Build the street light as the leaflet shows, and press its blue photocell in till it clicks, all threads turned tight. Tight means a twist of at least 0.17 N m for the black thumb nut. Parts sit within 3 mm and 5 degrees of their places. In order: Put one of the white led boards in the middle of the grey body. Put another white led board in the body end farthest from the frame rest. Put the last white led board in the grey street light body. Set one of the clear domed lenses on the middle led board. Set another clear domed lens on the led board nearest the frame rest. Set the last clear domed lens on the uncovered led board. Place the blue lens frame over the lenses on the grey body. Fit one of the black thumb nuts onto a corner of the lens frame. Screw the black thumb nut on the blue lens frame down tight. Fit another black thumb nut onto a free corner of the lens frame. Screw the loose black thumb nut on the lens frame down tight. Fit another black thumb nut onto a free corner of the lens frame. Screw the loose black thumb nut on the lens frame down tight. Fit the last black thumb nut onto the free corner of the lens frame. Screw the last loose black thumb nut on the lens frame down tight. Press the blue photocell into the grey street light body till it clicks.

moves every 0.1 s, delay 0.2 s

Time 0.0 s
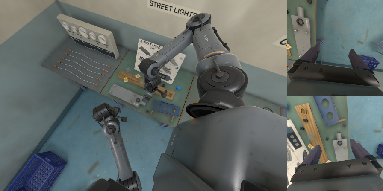C569 R513673317500600500456500410094e564582364 L454670276500600500457500410094e484645196

hold
B499498504
B496493513
B492487527
B488480540
B485474551
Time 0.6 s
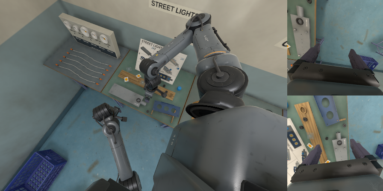C569 R512673317500600500457500410094e564582364 L454670276500600500458500409094e484645196

B482469560
B481465567
B480463572
B479462574
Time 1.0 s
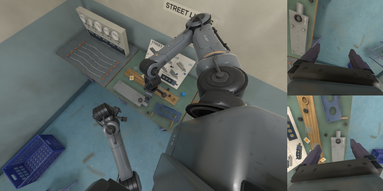C570 R513671314500600500460500408094e564581361 L456668271500600500460500408094e486643192

B479462574
B480464571
B482467565
B484471557
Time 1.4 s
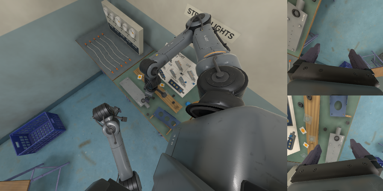C570 R506674318500600500460500408094e557584365 L450671274500600500461500408094e480646196

B486475548
B489481537
B493488525
B497495511
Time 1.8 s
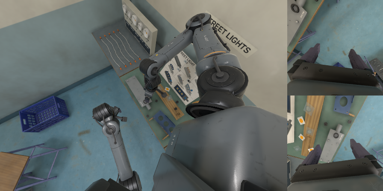C570 R512670314500600500460500408094e562580362 L455667271500600500460500408094e486642192

hold
hold
hold
hold
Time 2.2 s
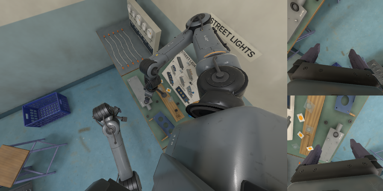C570 R511675314500600500457500410094e562585362 L453672272500600500458500409094e484647193

hold
R501501500
R503504499499501499500
R507508498497501499500
R511511498495502499500
R516515499494503498500
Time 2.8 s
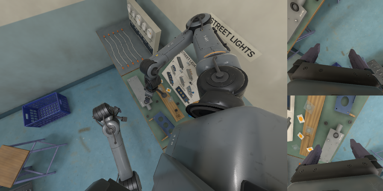C570 R512676314501600499457499410094e562585362 L453672272500600500458500409094e484647193

R519518501494503498500
R522520503493504499500e527496494
R525521508494504500500
R529521513496503500500
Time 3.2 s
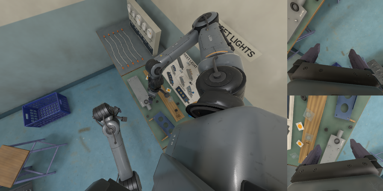C570 R519683314503599490453492412094e569583361 L453672272500600500458500409094e484647193

R531520519498503501500
R533519525
R536516530502501501500
R536512534504499502500
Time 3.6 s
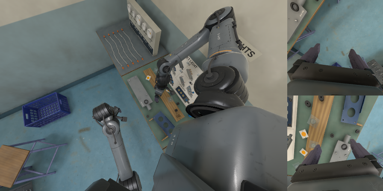C570 R532693320502599484449488415094e581578359 L453672272500600500458500409094e484647193

R535508536505497502500e510473496 Le500500500
R534504536505496501500e503475498
R533502538506495501500e502474498
R528499533506495501500e501479498
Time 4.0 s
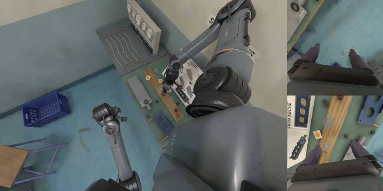C569 R547693340500599490451491414094e588563362 L453667278500600500457500409094e483643199

R520498525505496500500e499485499
R515498519504497500500e499489499
R509498512503498500500e500493499
R505499505e499497500
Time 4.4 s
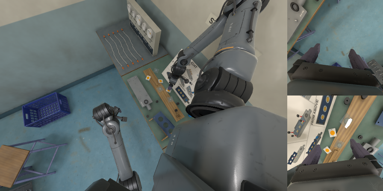C570 R558697348500600498457498410094e588559356 L453672272500600500458500409094e484647193

hold
hold
hold
R506505504500500500460
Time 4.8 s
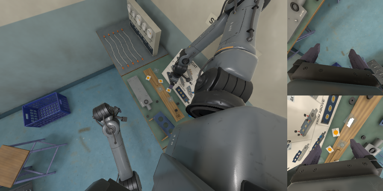C570 R560697351500600500458500409094e588557356 L453672272500600500458500409094e484647193

R510513507500500500460
R506527504499500501460
R499539499498500503500
R495544496496500507467
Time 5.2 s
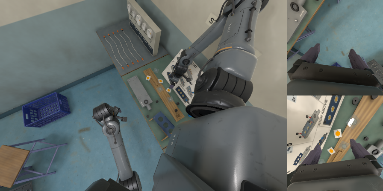C570 R563701353500600500458500409087e588558356 L453672272500600500458500409094e484647193

R495542496494500509500
R496533497495500508500
R497523497496500506500
R498511499
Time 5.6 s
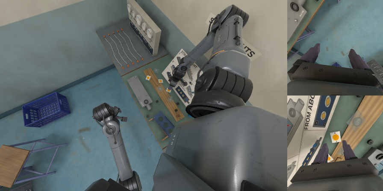C570 R561719351490599492459489410047e587575357 L453672272500600500458500409094e484647193

R499503500
hold
hold
hold
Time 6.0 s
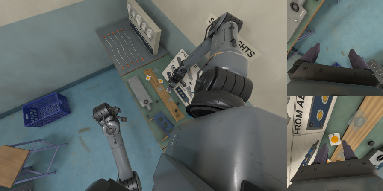C570 R560724351486598490459485410047e587581356 L453672272500600500458500409094e484647193

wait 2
R487496501502510498515
R472492502503521495500
R460489502503532491500
R457490502503538489500
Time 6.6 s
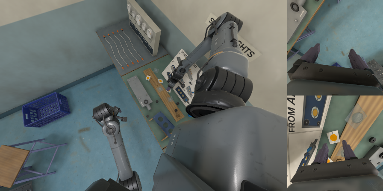C570 R556723351487599493450488415047e586581356 L453672272500600500458500409094e484647193

R467500501502531492500
R481512500501519495500
R494511500500509497500
R498504500
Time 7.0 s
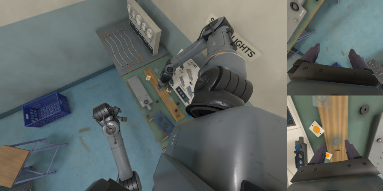C570 R541721351498600500415499447062e583586357 L453672272500600500458500409094e484647193

hold
hold
hold
hold
hold
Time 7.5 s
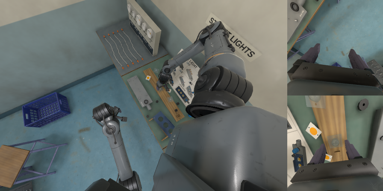C570 R540723351500600500413500451062e581590356 L453672272500600500458500409094e484647193

R500508500
R499517500
R499518499
R500514500
R501509501
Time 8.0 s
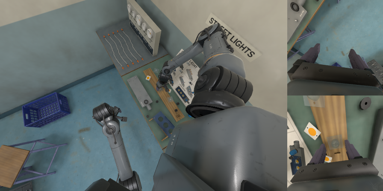C570 R540727352500600500413500451062e580593355 L453672272500600500458500409094e484647193

R500506500
hold
hold
R499501500500500500486
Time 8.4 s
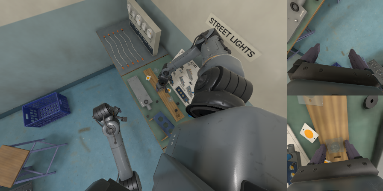C570 R540731351500600500413500451062e579597354 L453672272500600500458500409094e484647193

hold
hold
hold
hold
hold
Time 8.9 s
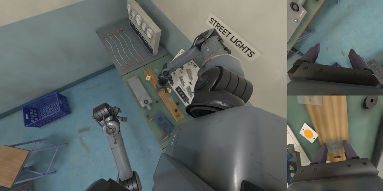C570 R540731351500600500413500450051e579597354 L453672272500600500458500409094e484647193

R501494499500500500495
R502489498
R504494498
R504502497
R503504497
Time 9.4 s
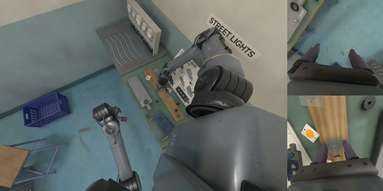C570 R540729351500600500413500451051e580595355 L453672272500600500458500409094e484647193

hold
hold
hold
hold
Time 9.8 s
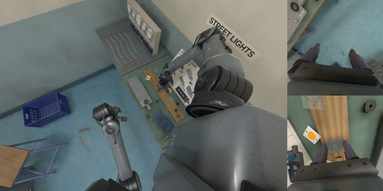C570 R541730350500600500413500451051e580595355 L453672272500600500458500409094e484647193

hold
hold
R500503500
R499505500
R499504499
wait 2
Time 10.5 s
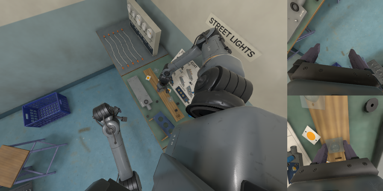C570 R541731350500600500413500450051e580596355 L453672272500600500458500409094e484647193

R501500501500500500510
R501500500500500500509
R500500500
hold
R500498500
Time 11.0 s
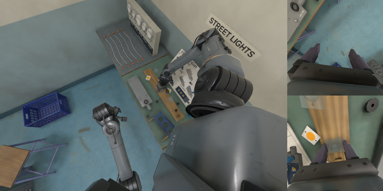C570 R541731350500600500413500450057e580596354 L453672272500600500458500409094e484647193

R500489500500498501500
R503479500500493501500
R515475501500482504500
R529478501499472507500
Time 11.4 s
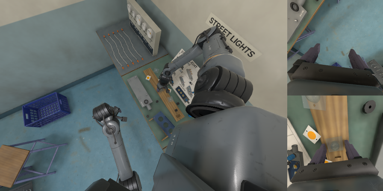C570 R541729350499600500414500449060e581595355 L453672272500600500458500409094e484647193

R540485501498467508500
R540495501498468508500
R527507500498477505500
R512514499498487503500
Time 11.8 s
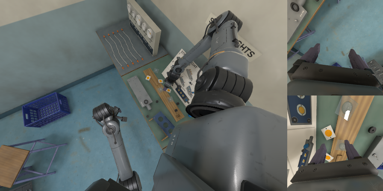C570 R555720350490599496443491418060e586580357 L453672272500600500458500409094e484647193

R502511498
R501504500500499500500
hold
hold
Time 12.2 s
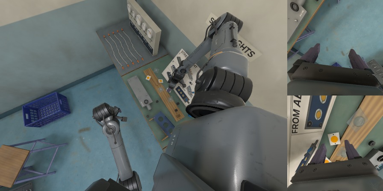C570 R560724350487599492459487410060e587581356 L453672272500600500458500409094e484647193

hold
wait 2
R487496500501510498503
R473492500502521495500
R462489500503532493500
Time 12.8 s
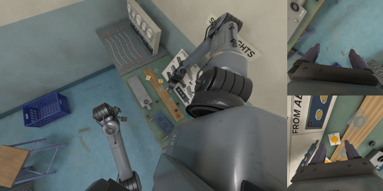C570 R560724350488599493457488410060e587581356 L453672272500600500458500409094e484647193

R460490499502538491500
R470501499501530492500
R483511500501519495500
R494510499500510498500
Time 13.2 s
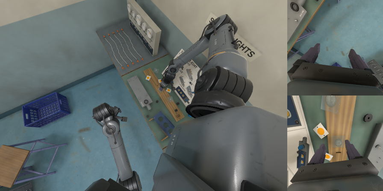C570 R546720350496600499423496436063e584584357 L453672272500600500458500409094e484647193

hold
hold
hold
R500501500
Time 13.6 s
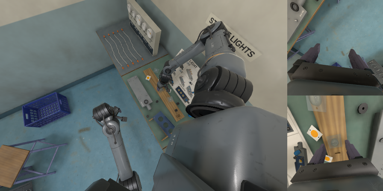C570 R541723350500600500413500451063e582590356 L453672272500600500458500409094e484647193

hold
R500500500
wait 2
R501509501
R501517501
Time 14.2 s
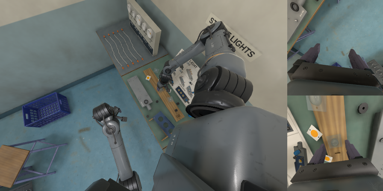C570 R541723350500600500413500451063e582590356 L453672272500600500458500409094e484647193

R500517499500499500500e494513498
R500513500e494510499
R499509501
R501506500
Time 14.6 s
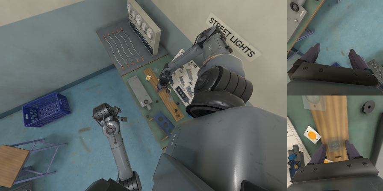C570 R541729350500600500413500450063e581594355 L453672272500600500458500409094e484647193

R501503500
hold
hold
R500502500500500500485
hold
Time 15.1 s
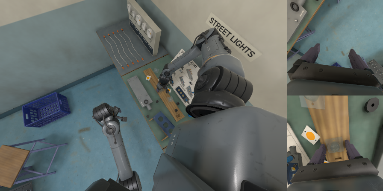C569 R541726356500600500413500450063e579592361 L453667279500600500457500409094e483643199

hold
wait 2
R500502499500500500494
hold
hold
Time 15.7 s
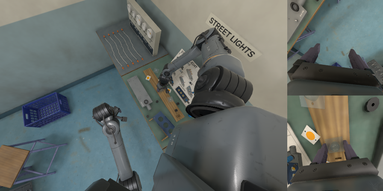C569 R541726356500600500413500450052e579592360 L453667279500600500457500409094e483643199

R500495499
R500490499
R500494501
R501501501
R500503500
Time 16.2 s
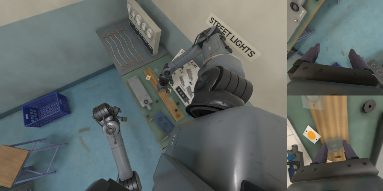C569 R541724356500600500413500450051e580590361 L453667278500600500457500409094e483643199

hold
hold
R500500500
hold
hold
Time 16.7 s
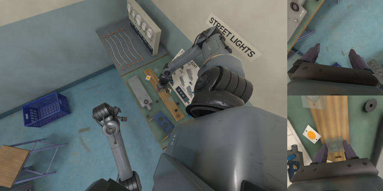C569 R541725356500600500413500450051e580590361 L453667278500600500457500409094e483643199

hold
R500503500
R500505500
hold
R500501500
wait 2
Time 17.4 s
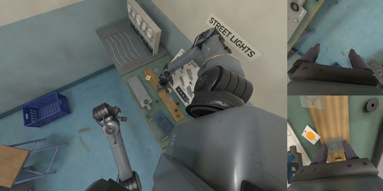C569 R541726356500600500413500450051e579591361 L453667278500600500457500409094e483643199

R500500500500500500510
R500500500500500500509
hold
hold
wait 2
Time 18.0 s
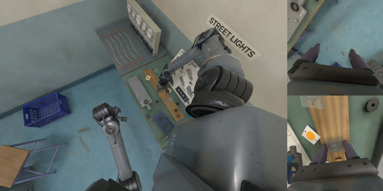C569 R541726356500600500413500450060e579591361 L453667278500600500457500409094e483643199

R500498500
R500489500500498501500
R503479500500494502500
R515475501500483504500
R529477501499472506500
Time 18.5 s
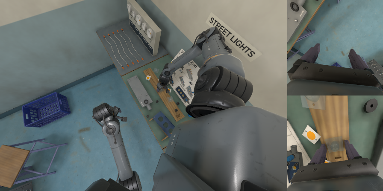C569 R541724356499600500414499449060e580590361 L453667278500600500457500409094e483643199

R540486501498467507500
R541495500498468508500
R527506499498477506500
R512514499498487503500
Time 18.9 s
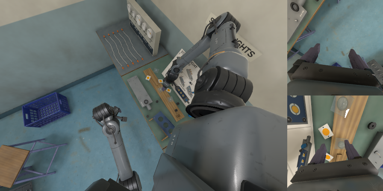C569 R549715356493600498433494426060e585575362 L453667278500600500457500409094e483643199

R502512498499495501500
hold
hold
hold
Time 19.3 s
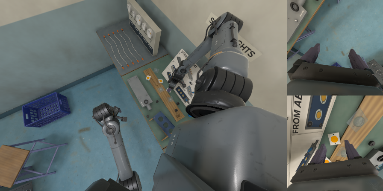C569 R559719356487599492459488410060e586576362 L453667278500600500458500409094e483643199

hold
hold
hold
R498509500500500500490
R497517500
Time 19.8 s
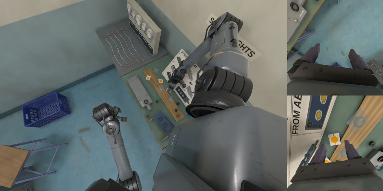C569 R559719356488599492458488410060e586576362 L453667278500600500457500409094e483643199

R497517499
R498513499
R499509500
R499506500
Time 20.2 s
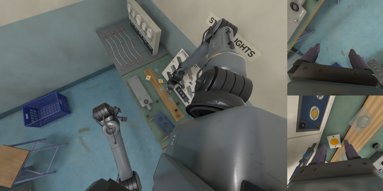C569 R558725356487599492458488410051e586582361 L453667278500600500458500409094e483643199

hold
R500502500
hold
hold
R500502500500500500486
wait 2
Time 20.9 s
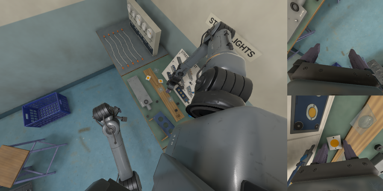C569 R558727356488599492458488410050e585584360 L453667279500600500457500409094e483643199

hold
R501502501
hold
R501502501501500500494
hold
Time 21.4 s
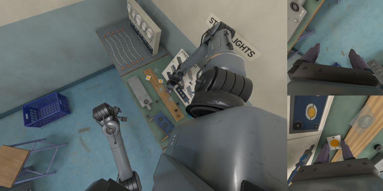C569 R558727355487599492459487410040e585584360 L453667278500600500457500409094e483643199

hold
R500489500501494499500
R497475500501487499500
R484468501501476499500
R471469501501465499500
R459479500501458498500
